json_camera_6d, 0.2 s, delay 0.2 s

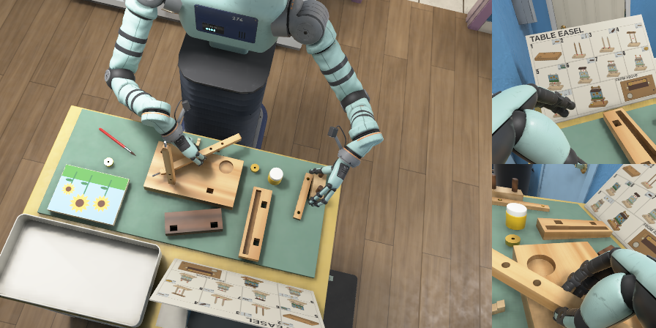R -143 -32 1348, 29 20 94, 48 82 -32, 15, tips 13 26 104, 20 54 105, 5 54 105. L 187 64 1224, -68 35 64, 5 -85 52, 81, tips 13 10 103, 20 -89 104, 5 -90 105. Base. Camera 1312, 9 -40 -91
{"right": {"position": [-0.143, -0.032, 1.348], "rotation": [0.832, -0.536, -0.141, 0.476, 0.821, -0.316], "gripper": 0.015, "thumb": [0.013, 0.026, 0.104], "index": [0.020, 0.054, 0.105], "middle": [0.005, 0.054, 0.105]}, "left": {"position": [0.187, 0.064, 1.224], "rotation": [-0.731, -0.389, -0.561, 0.054, -0.853, 0.520], "gripper": 0.081, "thumb": [0.013, 0.010, 0.103], "index": [0.020, -0.089, 0.104], "middle": [0.005, -0.090, 0.105]}, "base": [0.000, 0.000, 0.000]}

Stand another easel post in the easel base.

{"right": {"position": [-0.142, -0.033, 1.347], "rotation": [0.830, -0.540, -0.139, 0.480, 0.818, -0.317], "gripper": 0.000, "thumb": [0.015, 0.044, 0.097], "index": [0.019, 0.045, 0.102], "middle": [0.005, 0.046, 0.101]}, "left": {"position": [0.187, 0.064, 1.224], "rotation": [-0.731, -0.389, -0.561, 0.054, -0.853, 0.520], "gripper": 0.081, "thumb": [0.013, 0.010, 0.103], "index": [0.020, -0.089, 0.104], "middle": [0.005, -0.090, 0.105]}, "base": [0.000, 0.000, 0.000]}
